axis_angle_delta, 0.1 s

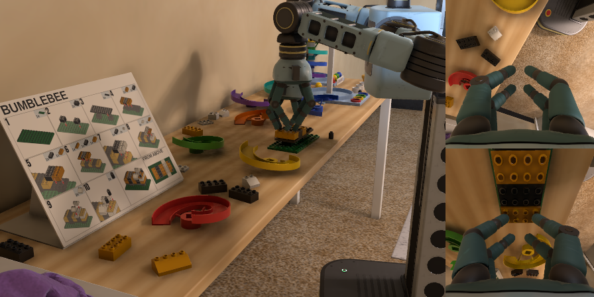R 348 38 74, 6 17 -98, -95 31 -1, 35, tips 19 -24 131, 19 27 131, -19 16 129, -19 -16 129. L 308 391 190, -1 0 -100, -97 -26 1, 13, tips 18 15 131, 19 -14 131, -19 -14 131, -19 14 131. Base. Camera 231 1601 492, 18 -94 -30, -98 -19 0

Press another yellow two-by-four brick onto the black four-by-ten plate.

right position: 0.0 0.0 -0.7; gripper: 3.7; thumb: 0.0 -0.3 0.1; index: 0.0 0.0 -0.1; middle: 0.0 1.1 0.2; ring: 0.0 -1.1 0.2
left position: 0.0 0.0 0.0; gripper: 1.3; thumb: 0.0 0.0 0.0; index: 0.0 0.0 -0.1; middle: 0.0 0.0 -0.1; ring: 0.0 0.0 0.0
base: 0.0 0.0 0.0
